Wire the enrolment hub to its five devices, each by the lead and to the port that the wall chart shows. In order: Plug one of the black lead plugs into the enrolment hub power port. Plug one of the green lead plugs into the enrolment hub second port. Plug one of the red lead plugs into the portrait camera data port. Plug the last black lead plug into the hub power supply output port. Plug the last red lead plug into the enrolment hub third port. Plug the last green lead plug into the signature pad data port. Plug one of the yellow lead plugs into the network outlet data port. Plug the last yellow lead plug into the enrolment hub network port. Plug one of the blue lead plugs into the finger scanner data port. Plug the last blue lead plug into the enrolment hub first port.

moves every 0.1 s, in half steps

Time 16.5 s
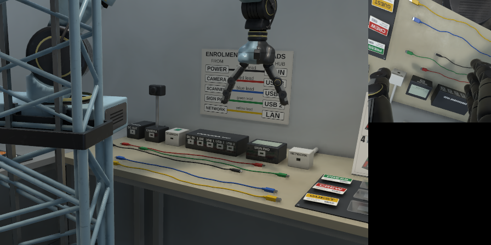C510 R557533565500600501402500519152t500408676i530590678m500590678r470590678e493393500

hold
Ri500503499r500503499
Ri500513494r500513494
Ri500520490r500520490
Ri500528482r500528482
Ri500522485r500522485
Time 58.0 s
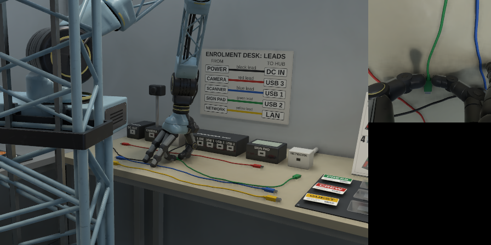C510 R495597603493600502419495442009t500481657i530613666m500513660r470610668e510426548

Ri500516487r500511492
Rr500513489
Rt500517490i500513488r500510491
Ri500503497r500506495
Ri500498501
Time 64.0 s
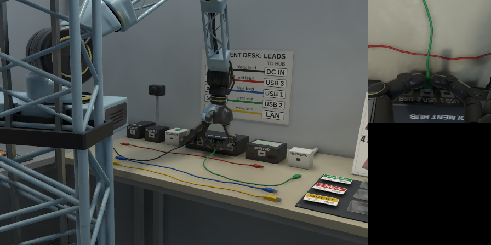C510 R531589619497600506411495545008t500481658i530626656m500512660r470621661e511428549

R488498482
R492496483499504502500
R493498486r500499501
R495498491
hold
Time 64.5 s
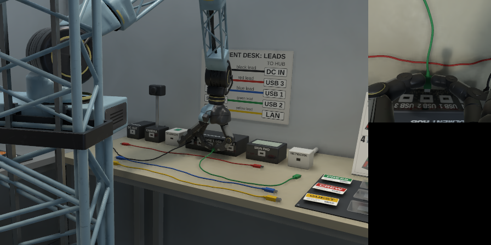C510 R529589615496600505412494547008t500481658i530626656m500512660r470622659e510426548

hold
hold
R496500494
R491500485
R485498474
R480498465
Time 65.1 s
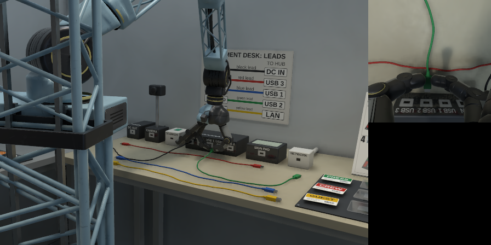C510 R527589612496600505412494547008t500481658i530626656m500512660r470621660e509424547

R478502456501502498500
R480508450501504498500
R485516450502510496500
R492524453502512496500
R495526465501510498500
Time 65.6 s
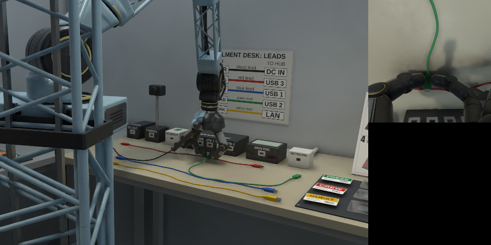C510 R523592600499600507415496553008t500480658i530626656m500512660r470621660e506420545

R498526480501506498500
R499520491
R499514497
R499512497
hold
hold
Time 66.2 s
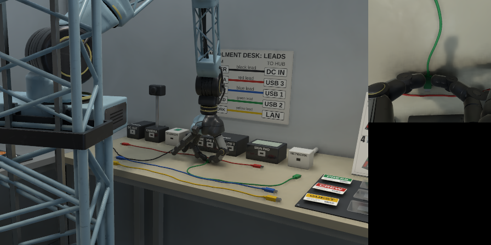C510 R523595598500600508416496555009t500481658i530626656m500512660r470621660e506421547

Rt500509495m500485491r500501499
R499510497t500501500m500499500r500499500
Rt500499500m500500501r500500501
R499508497m500501500
R498504499t500498500r500501500
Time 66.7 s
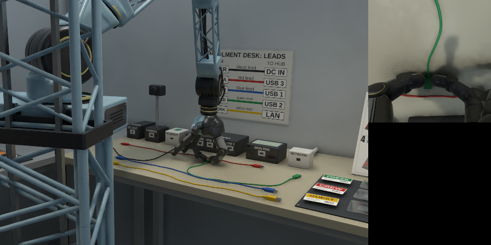C510 R523596598500600507416496555010t500480657i530626656m500513660r470621660e506421547

Rt500498500m500501500
Rt500494500m500505500
Rt500490502m500512501r500501499
Rt500492501i500499501m500512501r500503497
Rt500497500m500507500r500504496
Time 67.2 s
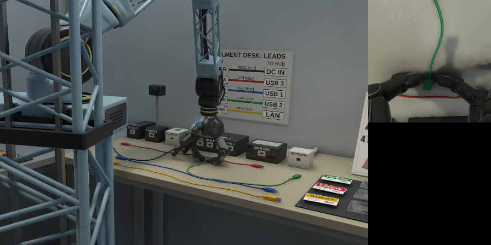C510 R523596598500600507416496555027t500472658i530626656m500523660r470621661e506422547

Rt500501500m500502500r500505496
R500500500500504500500
R498498499500516500500t500502500
R496498498500524500500
R496500500500518500500
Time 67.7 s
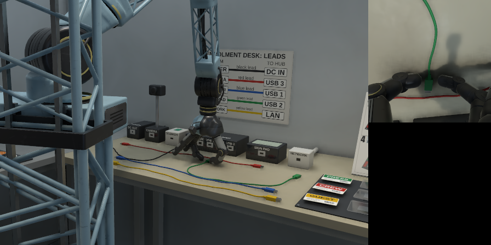C510 R522596597501600507423496564028t500473658i530625657m500525660r470625657e504421549

R497504501500508500500
R497506501
R498506499
hold
R500504500t500500501
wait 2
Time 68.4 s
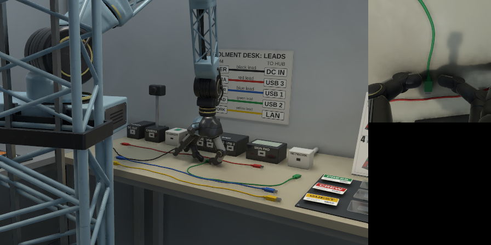C510 R522597597501600507425496565027t500474657i530625657m500525660r470625657e503421550

Rt500502501m500496500
Rt500504501m500495500
Rm500495500
Rm500495500
Rt500503501m500495500
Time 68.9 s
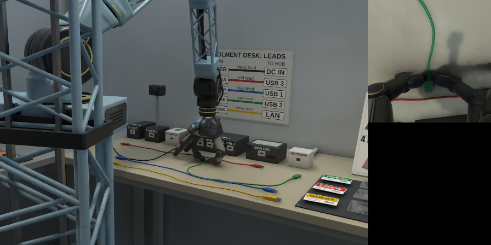C510 R522597597501600507425496566018t500477657i530625657m500519660r470625657e503421550

Rm500495500
Rt500503500m500495500
Rt500504500m500495500
Rm500499500
Rt500505497i500498502m500490494r500497503
Rt500511493i500494505m500480486r500493506
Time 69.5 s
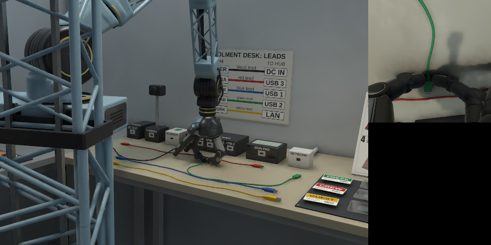C510 R522597597501600507425496565010t500480657i530625657m500514660r470625657e503421550

Rt500517489i500493506m500472479r500493506
Rt500516490i500492506m500473481r500492506
Rt500518490i500492506m500472481r500492506
Ri500492506m500471481r500492506
Ri500492506r500492506
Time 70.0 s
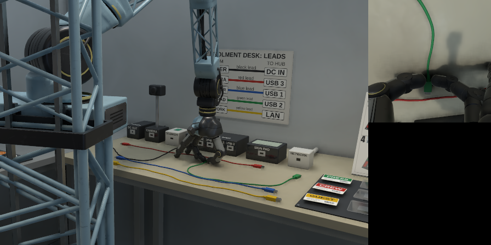C510 R522597598501600508424495565009t500481657i530615665m500513660r470616664e504422550

Rt500519489i500492505m500470479r500492506
Ri500492505r500492505
Ri500492505r500492505
Ri500512491r500512490
Ri500516487
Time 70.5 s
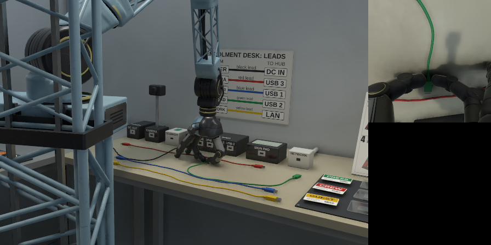C510 R522596598500600508425495565008t500482657i530617664m500513661r470618663e505422548

Ri500516487
Ri500510490m500469478
Ri500502498
Ri500499501
hold
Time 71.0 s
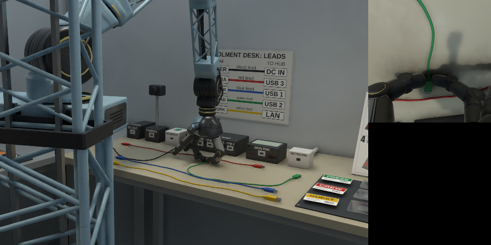C510 R522596598501600507424496565008t500482657i530627655m500513660r470626656e504421550

hold
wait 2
R501498498
R501490498
R501478503500498500500
R502468510500494500500
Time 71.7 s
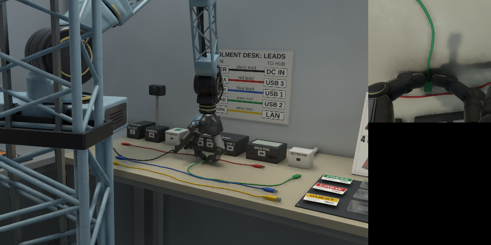C510 R522593598501600507424496565008t500481658i530626656m500513661r470626656e503420549

R508466527501486503500
R515472541500478504500
R520478550499474506500
R521484553500474504500
R520494545501482503500
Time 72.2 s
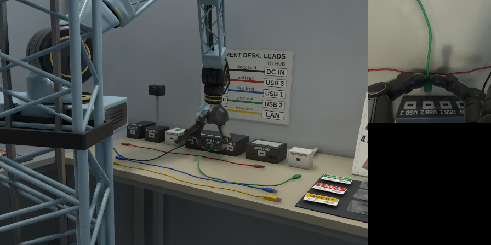C510 R526587609496600507412493548008t500481658i530626656m500513661r470626656e508421543

R517504536501490503500
R513506525
R511504516
R503502508
R501502503
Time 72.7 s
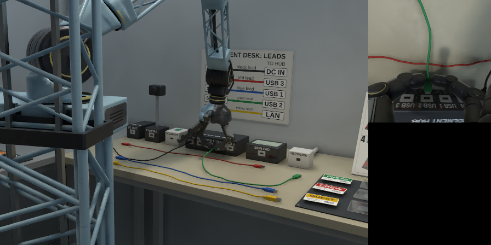C510 R529588615495600507411492546008t500481658i530626656m500513661r470626656e512425545

hold
hold
R502498505
R506498511
R507500514
R507500514
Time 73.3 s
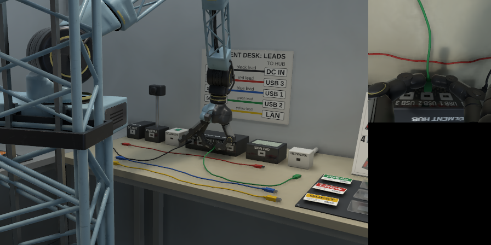C510 R530588616495600507411492546008t500481658i530626656m500513661r470626656e512426545

R508502512
R505504509
R504504506
R504502506
R503500508
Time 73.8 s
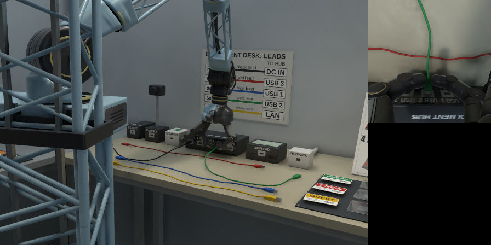C510 R531589618495600507411492546008t500481658i530626656m500513661r470626656e513428546

R505500509
R505498509
R506498511
R506498511
R507498514
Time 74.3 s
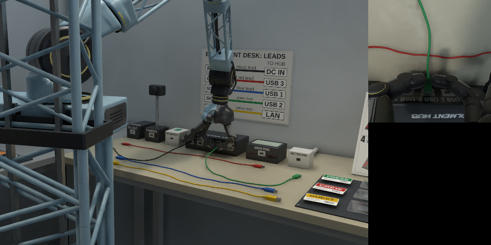C510 R532589619495600507411492546008t500481658i530626656m500513661r470626656e513429547

R509498515
R508498517
R509498515
R509498515500502500500r500504496
Rr500505495
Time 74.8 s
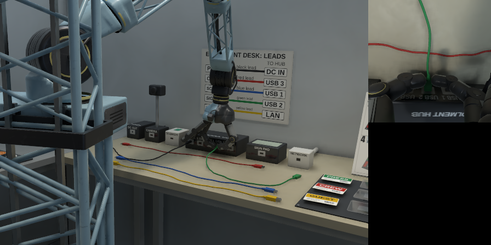C510 R532589620495600507411492545008t500481658i530626656m500513661r470626655e514430547

hold
Rr500503496
hold
Rt500514491m500476484r500501498
R506496511t500505498m500491496
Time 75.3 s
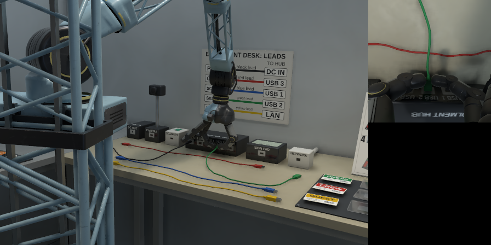C510 R532589620495600507411493545008t500481658i530626656m500513661r470627654e513430548

R503496508t500499500i500501500m500500501r500501500
R503498503m500501500r500503498
R500498500t500499500r500501500
R499498497t500499500m500501499
R499498497t500496500m500502499
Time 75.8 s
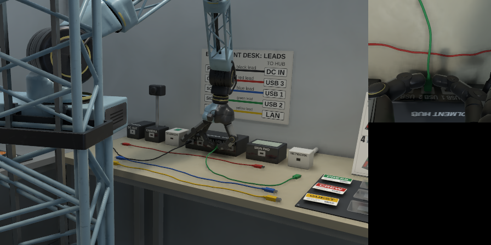C510 R532589620495600507411493545012t500480658i530626656m500515662r470627654e513429547

R499500497t500493500i500499501m500508499
Rt500492500m500510499r500499501
Rt500495500r500498502
Rt500498500m500504500r500497502
R500498500m500501500r500498502
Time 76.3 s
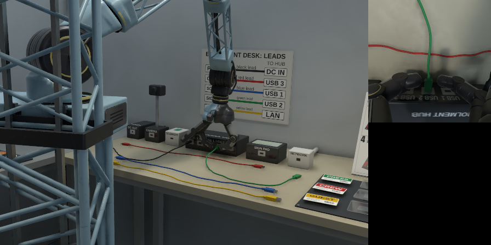C510 R532589620495600507412492546028t500473658i530625657m500524660r470626656e513429547

R499492497t500501500r500498502
R497482497r500498502
R492464492r500498501
R484452491500496500500r500499500
R462454503500482500500r500501499
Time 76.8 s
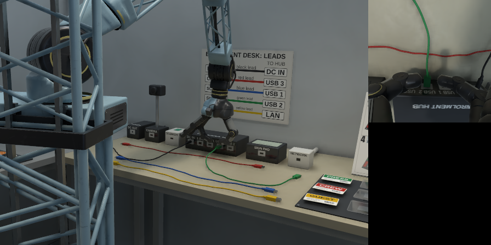C510 R530582618495600507411493545027t500474658i530625657m500524660r470623658e511423544

R436468516498466499500
R415484531498454499500r500501499
R403494539500446500500
R399498541500444500500
R399500541500444500500
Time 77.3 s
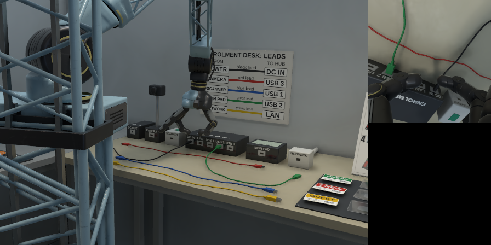C510 R509577626494600505400494505027t500474658i530625657m500524660r470624657e505421548

R397500543500444500500
R397498541500444500500
R399498541503444499500
R399498541503444499500
R397498541502444501500
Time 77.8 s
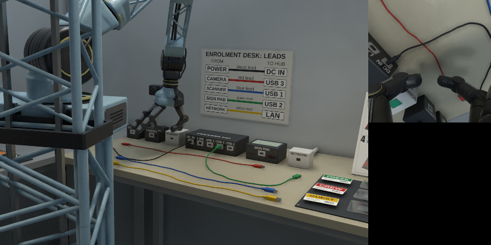C510 R481577636493600502411495454027t500474658i530625657m500524660r470624657e498423557

R397500541500444500500
R399500541500444500500e484528541
R399498541502444501500
R405500538502448501500
R413500534502452501500
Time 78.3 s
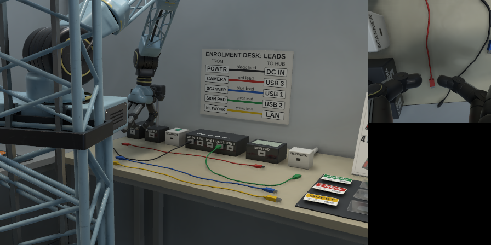C510 R455577647493600499446496416027t500474658i530625657m500524660r470624657e493430568

R432510527502462501500
R452520521502472501500
R474526510
R491524505500496500500
R500514500
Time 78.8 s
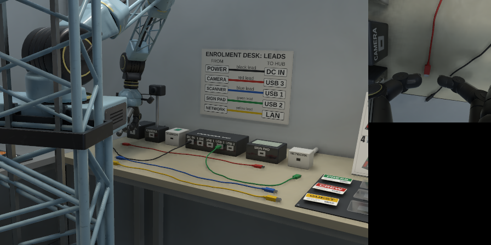C510 R443582651494600498465496406027t500474658i530625657m500524660r470624657e489437576

hold
hold
hold
hold
R500510500500502500500
R501520498500506500500
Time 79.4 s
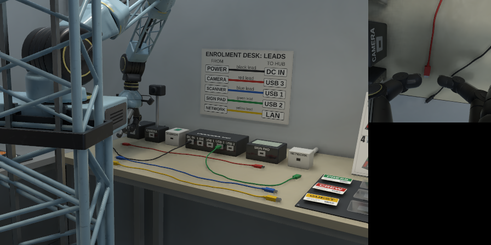C510 R443582651494600498465496406027t500474658i530625657m500524660r470624657e489437576

R500530500502508501500
R502534501502510501500
R503540499500510500500
R501540498500508500500
R498534499500506500500
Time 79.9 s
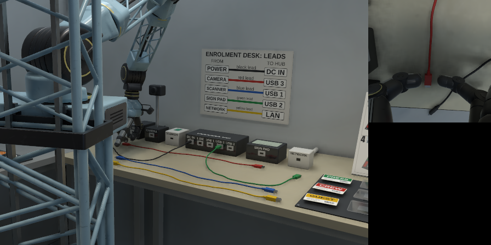C510 R444591651493600499458496410027t500474658i530625657m500524660r470624657e488442580

R500526500
R501520498
R501512498
hold
hold
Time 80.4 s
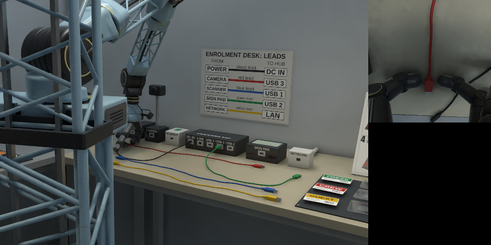C510 R444596651493600499456496410027t500474657i530625657m500524660r470624657e488444582

R499500497t500499501
R499494497500498500500
R501496498
R501500498
R501504498
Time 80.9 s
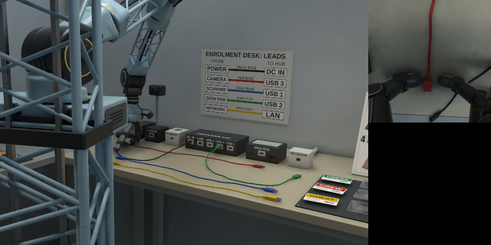C510 R444596651493600499456497410028t500474658i530625657m500524660r470624657e488443581

R500506500
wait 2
Rt500500501
hold
Rt500501501m500498500
Rt500504501m500495500
Rm500495500
